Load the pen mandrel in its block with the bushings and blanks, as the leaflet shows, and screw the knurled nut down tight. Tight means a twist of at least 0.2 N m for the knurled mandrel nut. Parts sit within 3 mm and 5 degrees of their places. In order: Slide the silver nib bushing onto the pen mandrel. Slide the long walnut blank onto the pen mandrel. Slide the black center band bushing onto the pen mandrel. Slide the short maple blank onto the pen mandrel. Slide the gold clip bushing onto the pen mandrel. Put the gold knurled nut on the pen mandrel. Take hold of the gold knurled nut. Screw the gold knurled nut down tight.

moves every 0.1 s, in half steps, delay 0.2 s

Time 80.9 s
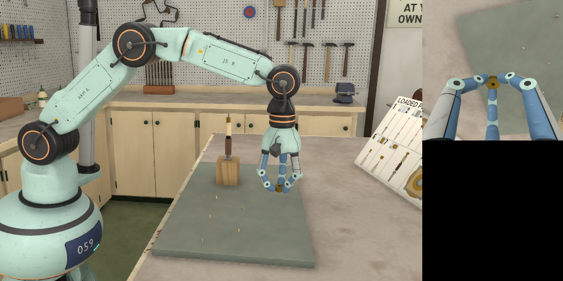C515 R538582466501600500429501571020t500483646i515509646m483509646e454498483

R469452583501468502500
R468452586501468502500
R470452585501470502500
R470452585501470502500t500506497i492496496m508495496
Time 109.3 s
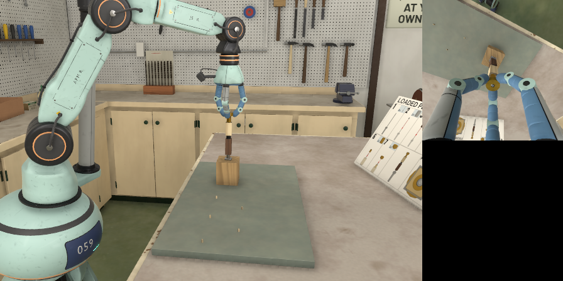C515 R512556540500600499544501590019t500484646i515508646m483510646e433483506

R502500499500602500500
R502500499500604500500
R502498499499602498500
R502498499499600498500i488498495
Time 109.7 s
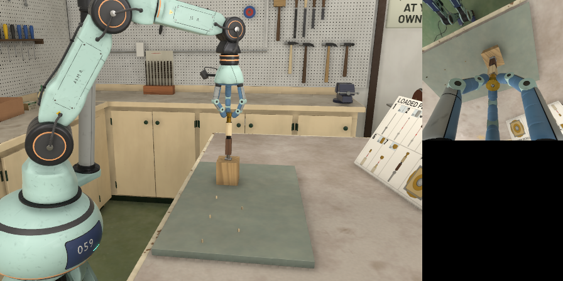C515 R512556540499600499595501532019t500484646i515508646m483510646e434483506

R502500499502602499500
R500500497500602500500
R500498497499604498500
R500500497499602498500
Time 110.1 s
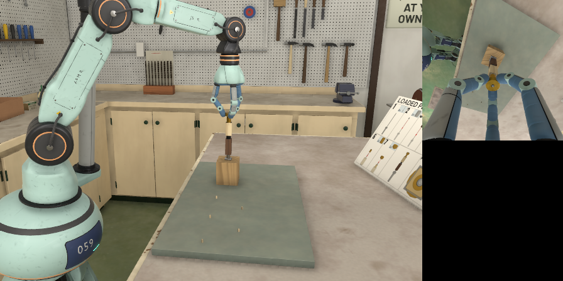C515 R513556540499600500590501456019t500484646i515508646m483510646e434483506

R498500497500602500500
R498498497500602500500
R499498498499602498500
R499500498499602498500
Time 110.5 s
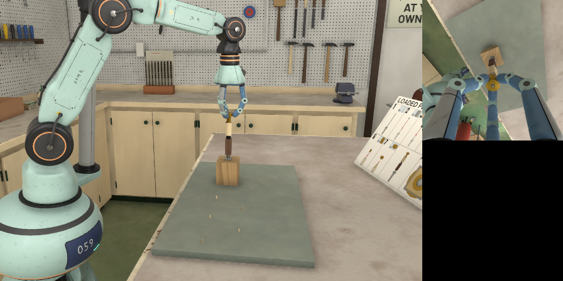C515 R513556540499600500532500405019t500484646i515508646m483510646e434483506

R499500498500602500500
R499498498500604500500
R499498498500602500500
R500500500500594500500
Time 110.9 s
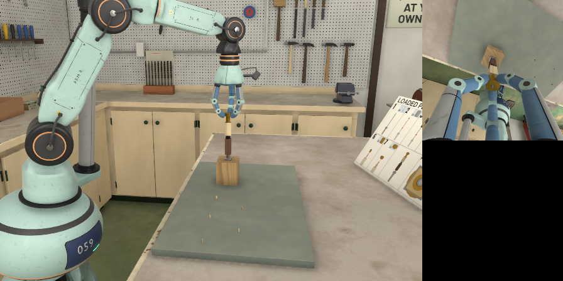C515 R513556539500600500456500410019t500484646i514509646m482510646e433483506

R498500501500560500500
R498498501
Rt500507497i490498496m510493495
Rt500508497i489497496m511492495
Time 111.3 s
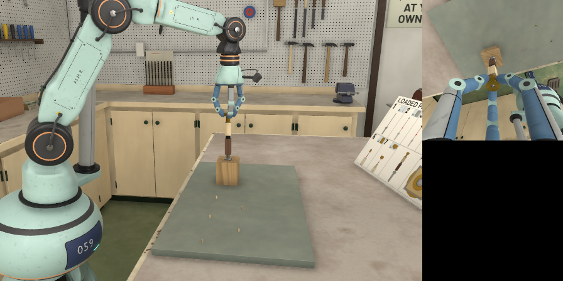C515 R513556539500600500416500446019t500484646i514509646m482510646e433483506

Rt500506497i492499497m508494496
hold
R500500500500496500500t500503499i496499499m504497498
R500500500500486500500t500501500i500499500m501500500
R499498498500462500500t500498500i502501500m498501500
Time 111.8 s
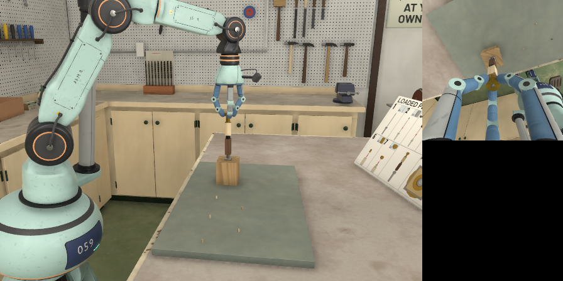C515 R513556539500600500416500445020t500484646i514509646m482510647e434483506

R497500500500428500500t500496500i504502500m497502500
R498500501500404500500t500496499m497502499
R500500500500398500500i503502500
R500500500500398500500t500497500i502501500m501500500
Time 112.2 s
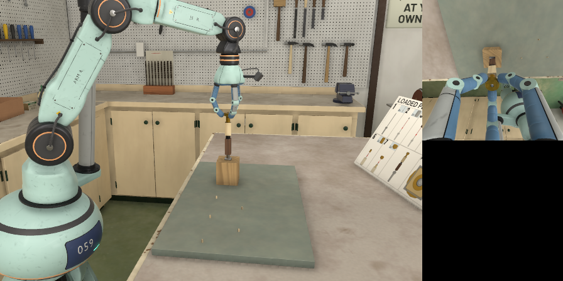C515 R512556539500600500443500418026t500480647i517510647m480511647e433483506

R500500500500398500500
R500500500500398500500i501500500
R500500500498396501500i501500500
R500500500500398503500
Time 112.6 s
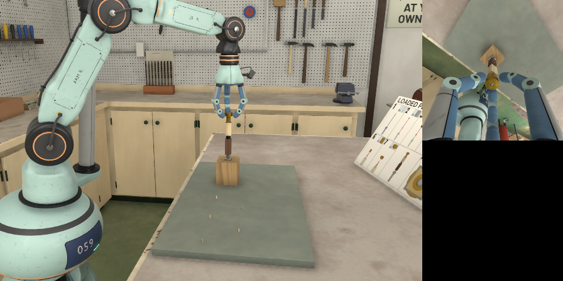C515 R512556539500600500528500404030t500477647i519511647m480512647e433483506

R500500500501398502500
R502500499500400500500
R500500500500398500500
R500500500501396502500
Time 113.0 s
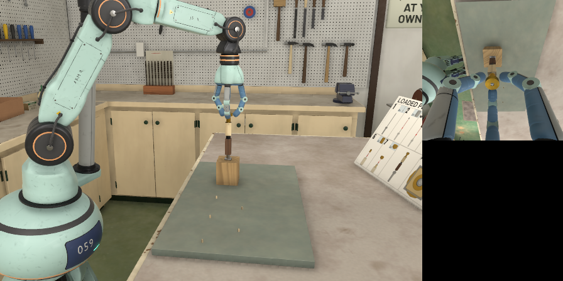C515 R512556539500600499582500443030t500477647i520511647m480512647e434483506

R500500500501400502500
R500500500500398500500
R500500500500396500500
R500500500500398500500
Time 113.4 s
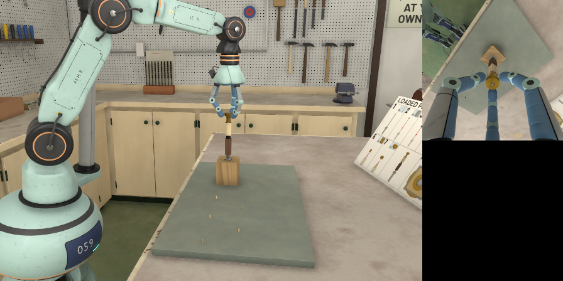C515 R513556539499600500598501518030t500477647i520511647m480512647e434483506

R500500500500396500500
R500500500500398500500
R500500500498400501500
R500500500498396501500
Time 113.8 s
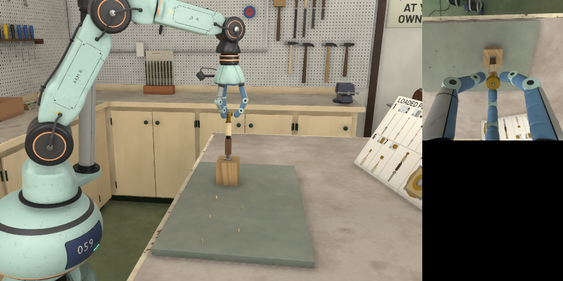C515 R512556539500600500557500582030t500477647i520511647m480512647e433483506

R501500502501398502500
R500500500501398502500
R500500500500398500500
R500500500500398500500
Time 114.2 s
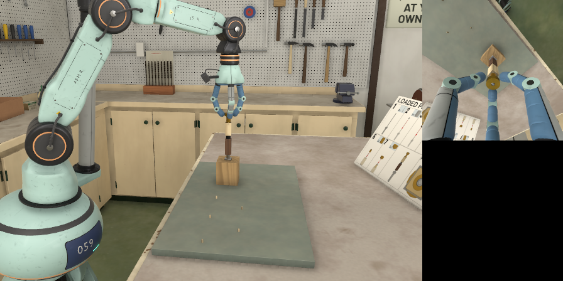C515 R513556539499600500472500596030t500477647i520511647m480512647e434483506

R500500500500396500500
R500500500500398500500
R500500500500398500500
R500500500500398500500
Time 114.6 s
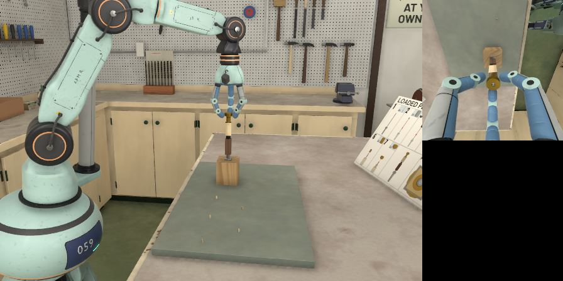C515 R513556539500600499412500548030t500477647i520511647m480512647e434483506

R500500500501398502500
R500500500501420502500
R500500500500462500500
hold
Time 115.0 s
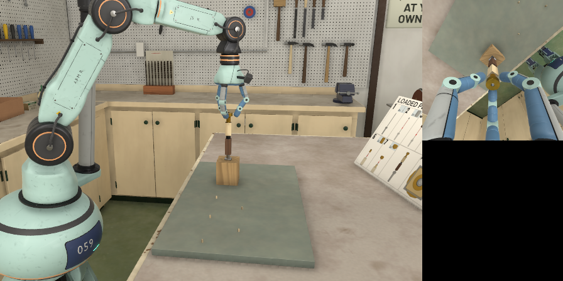C515 R513556539499600500402499479030t500477647i520511647m480512647e434483506

hold
R500500500500506500500t500505500i495497500m504498500
R500500500500510500500
R500500500500512500500t500505500m504498500
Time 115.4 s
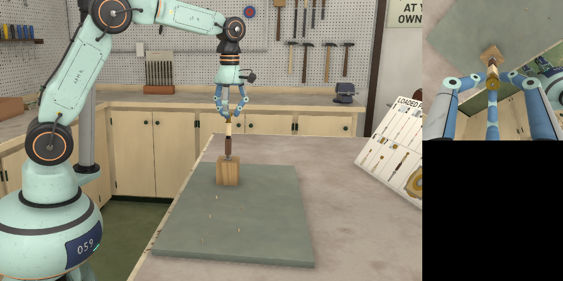C515 R513556539499600499403499476029t500478647i519511647m481511647e434483506

R500500500500522500500t500505500i495497500m500500499
R500500500500554500500t500502499i496498498m503498498
R500500500500586500500t500505497i492496496m508495496
R500502500499600498500t500507496i489495494m511493495
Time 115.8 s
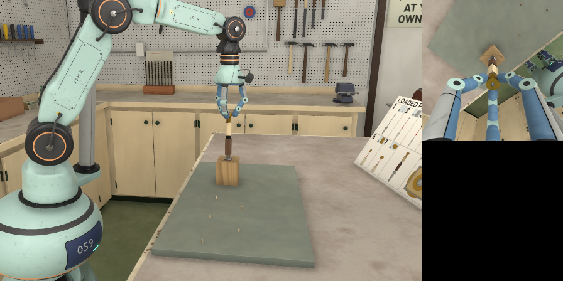C515 R513556540499600500400499499022t500482647i516509648m482511646e434483506

R500500500499602498500t500508496i488496494m511492494
R500500500500604500500m510492495
R500500500500604500500i488498495
R500500500500602500500
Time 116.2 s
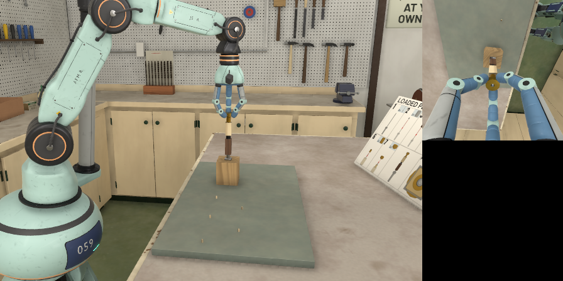C515 R512556539500600499421500562019t500483646i515507646m484511646e433483506

R500500500500602500500m510491495
R500500500500602500500
R502500499499602498500
R502500499499602498500
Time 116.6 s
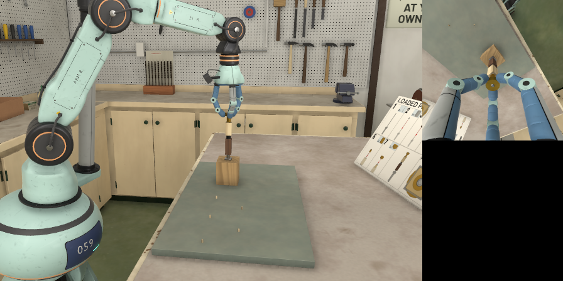C515 R512556539499600500488500599019t500483646i515507646m484510646e433483506

R501500502500604500500
R502500499500602500500i488499495
R502500499500600500500
R502500499500602500500
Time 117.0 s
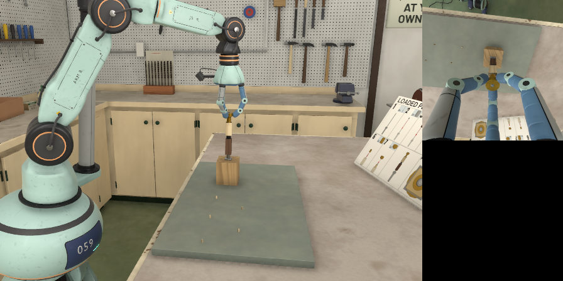C515 R512556540500600499569501572019t500483646i515507646m484510646e433483506

R502500499500604500500
R502500499500602500500
R502500499500602500500
R500500497500602500500
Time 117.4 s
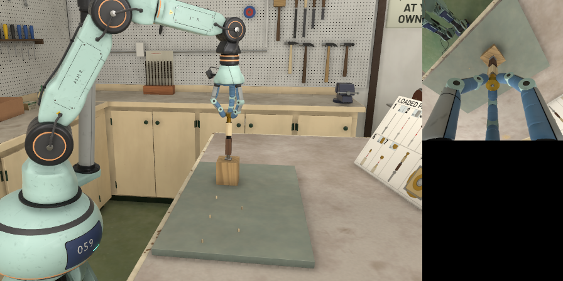C515 R512556540499600499599501512019t500483646i515507646m483510646e434483506

R499500498499602498500
R499500498499604498500i487500495m510491495
R499500498500602500500
R499500498500602500500
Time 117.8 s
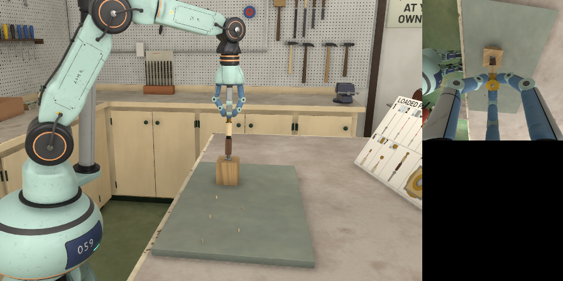C515 R513556540500600499579500439019t500483646i515508646m483510646e434483506

R499500498500604500500
R499500498500602500500
R499500498499600498500
R499500498499602498500
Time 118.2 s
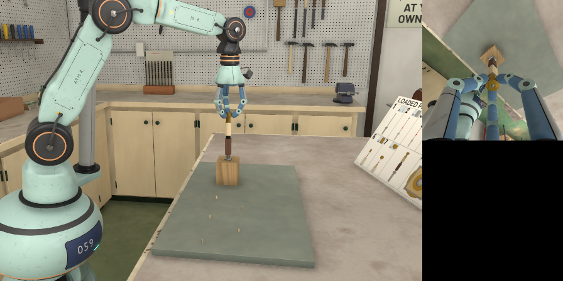C515 R513556540499600500503500400020t500483646i514508646m482509646e434483506

R499500498500602500500
R500500500500604500500
R498500501500594500500
R498500501499558498500
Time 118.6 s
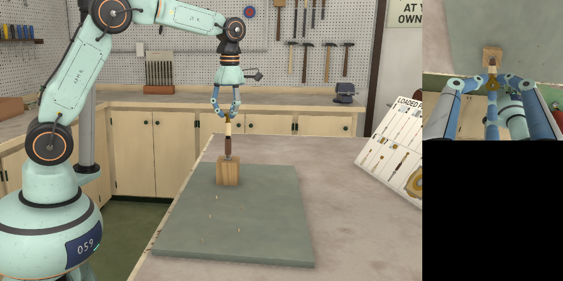C515 R513556539499600500431499427020t500483646i514509646m482509647e434483506

R500500500499520498500t500507497i489498495m512493494
Rt500505498i491499496m510494495
Rt500504498i493500497m508495496
R500500500500498500500t500503499i495500498m506496497
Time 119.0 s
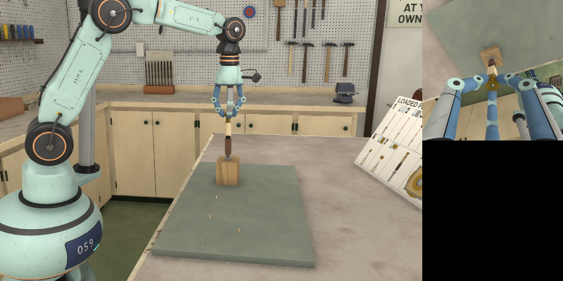C515 R513556539500600499415499447020t500483646i514509646m482509646e433483506

R500500500500490500500t500501499i498500499m502498499
R500500500500476500500t500499500i501500500m499500500
R500500500500444500500t500497500i503501500m498502500
R500500500500414500500t500497500i503502500m498502500
R500500500501400502500m498502500
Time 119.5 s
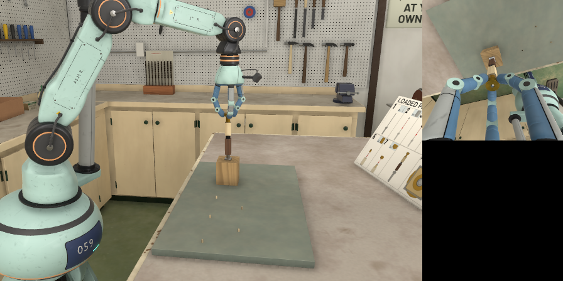C515 R513556539500600499420499440022t500482646i515509646m481509647e434483506

R500500500501396502500i503502500m500501500
R500500500500396500500t500498500
R500500500500398500500
R500500500500398500500
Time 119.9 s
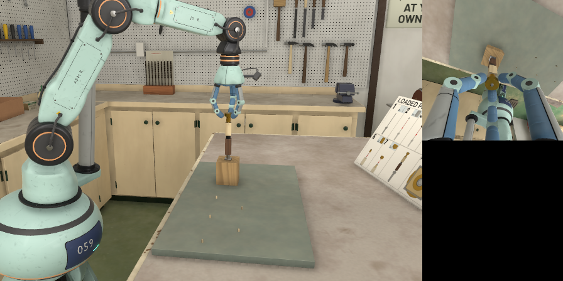C515 R513556539499600500489499401029t500479646i518511646m479512647e434483506

R500500500500396500500i501500500
R500500500501396502500
R500500500501398502500
R500500500500398500500
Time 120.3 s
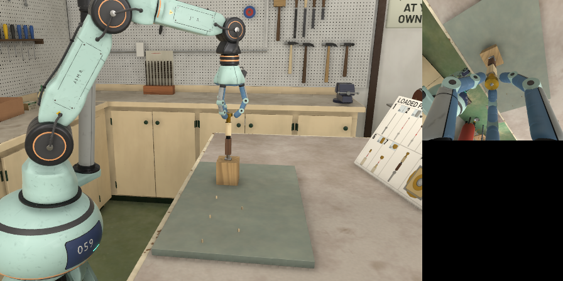C515 R513556539500600499555499416030t500477646i519512646m480512647e433483506

R500500500500398500500
R500500500500398500500
R500500500500398500500
R500500500501398502500
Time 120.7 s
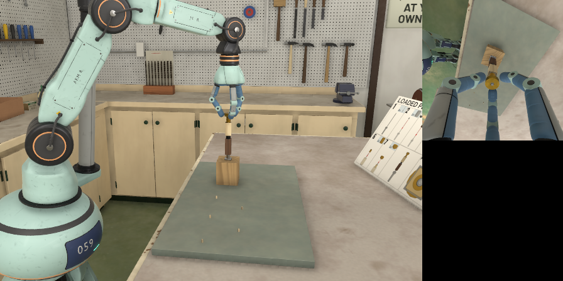C515 R513556539500600500599500489030t500477646i520512646m480512647e433483506

R500500500500398503500
R500500500500398500500
R500500500500398500500
R499500498500396500500
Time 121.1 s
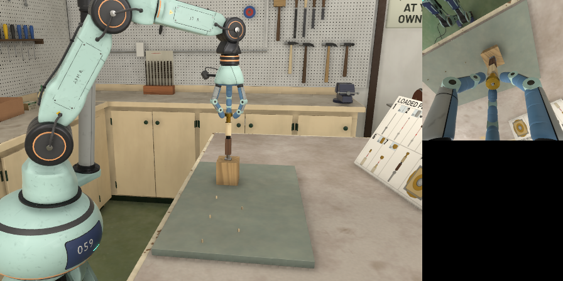C515 R513556539499600500584501555030t500477646i520512646m480512647e434483506

R500500500500396500500
R500500500500398500500
R500500500500396500500
R500500500500396500500
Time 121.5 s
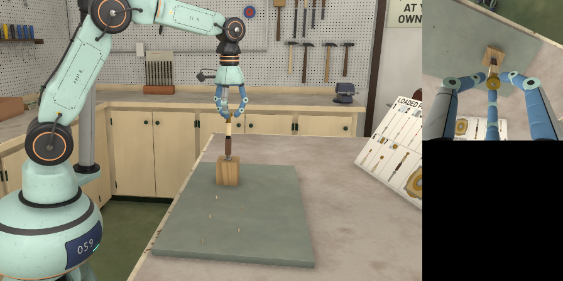C515 R512556539500600500521500598030t500477646i520512646m480512647e433483506

R500500500500400500500
R500500500500396500500
R500500500500398500500
R500500500500398500500
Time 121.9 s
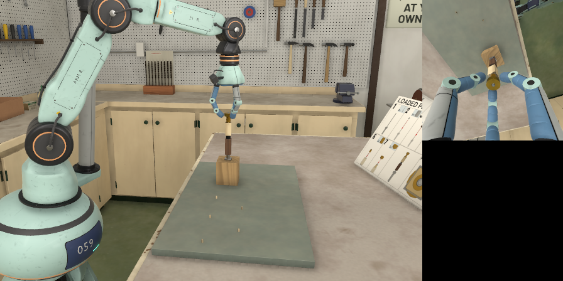C515 R513556539500600500445500584030t500477646i520512646m480512647e433483506

R500500500500398500500
R500500500500398500500
R500500500500404500500
R500500500500440500500
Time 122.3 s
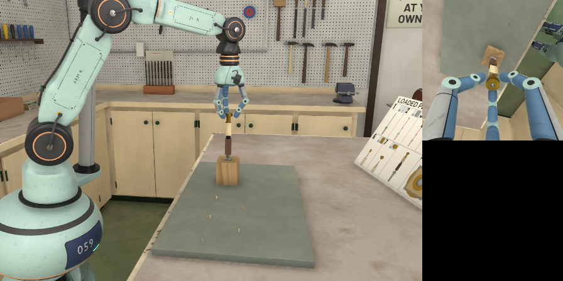C515 R513556539500600500402500520030t500477646i520512646m480512647e433483506

hold
hold
hold
R500500500500504500500t500504500i496497500m504498500
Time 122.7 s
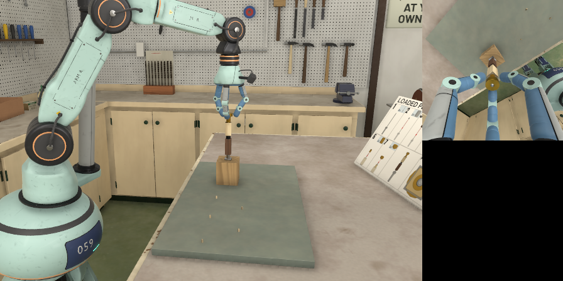C515 R513556539500600500403500474030t500477646i520512646m480512647e433483506

R500500500500508500500
R500500500500514500500m504498500
R500500500500524500500t500504501i496498500m505497500
R500500500500556500500t500500501i499500499m501499499
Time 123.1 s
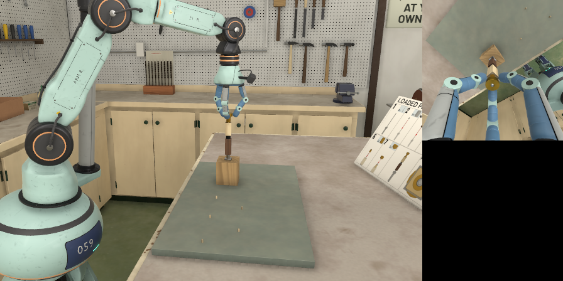C515 R513556539500600500403500477025t500480646i518510646m482511647e433483506

R500500500500588500500t500512494i484491491m516490491
R500500500500604500500t500523486i471484479m528482479
R500500500500606500500t500526484i469482477m531480476
R500498500500606500500t500524485i471483478m529481477
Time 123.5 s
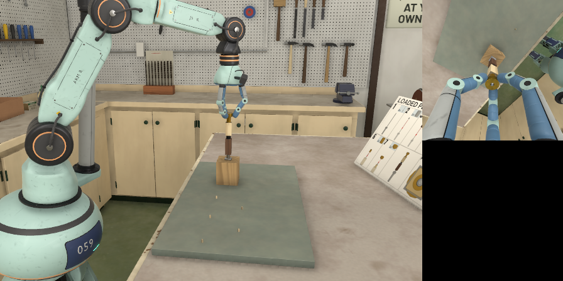C515 R512556539500600500402500518021t500481647i515509646m485510646e433483506

R500498500500606500500t500524485i472482478
R500498500500606500500m527480478
R500498500500608500500m528480477
R500498500498606501500t500525485i471482477
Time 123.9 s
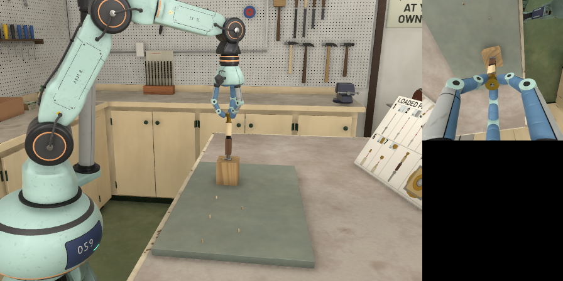C515 R512556539500600500455500589018t500483646i514509645m486510646e433483506

R500498500498606501500t500525484i471481476m529479476
R500498500499606498500
R499498498499608498500
R499498498500606500500
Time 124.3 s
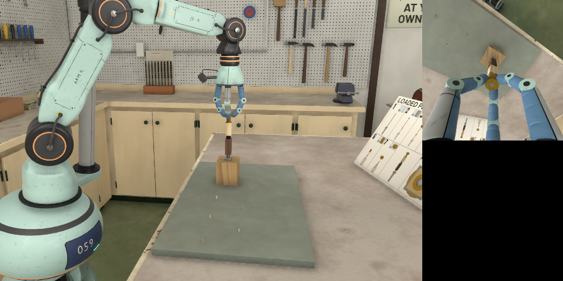C515 R513556540499600499524501597018t500483646i514509645m486510646e434483506

R500498500500608500500t500527483i470481475m529478475
R500498500500606500500
R499498498500606500500
R499498498499606498500
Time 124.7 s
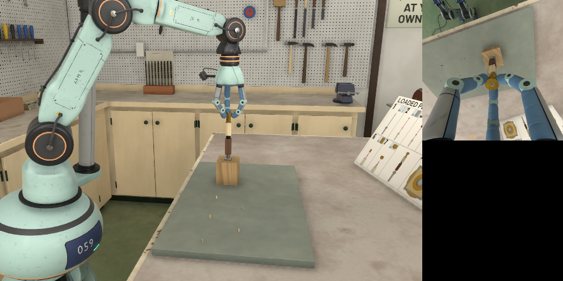C515 R513557540499600499592501539018t500482645i514508645m487510645e434483506

R500498500499608498500
R500498500500608500500t500523487i475484482m523480482
R500498500500606500500t500520489i478486485m519481485
R500498500499606498500
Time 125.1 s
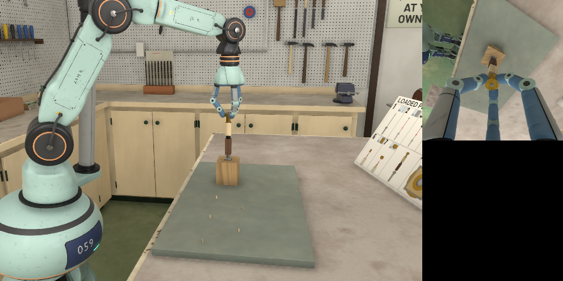C515 R513557540499600499595500470018t500482645i514508645m487510645e434483506

R498498501499600498500
R497498500500562500500t500524486i473486481m522479481
R500498500500524500500t500527483i469485477m525476477
Rt500530481i465484473m526474474
